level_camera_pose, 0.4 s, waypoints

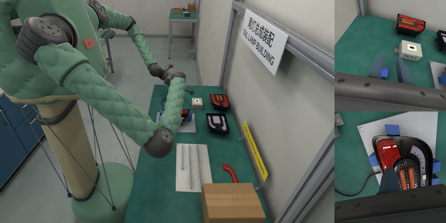R 67 732 1046, 0 100 0, -4 0 -100, 0. L 93 701 1302, 84 53 -5, -5 0 -100, 30. Base. Camera 1616, 0 58 81, 100 0 0
R517683512500600500496500400000 L523675575584553495495500400030 B500500500

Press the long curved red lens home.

R517681511500600499496499400000 L524676576
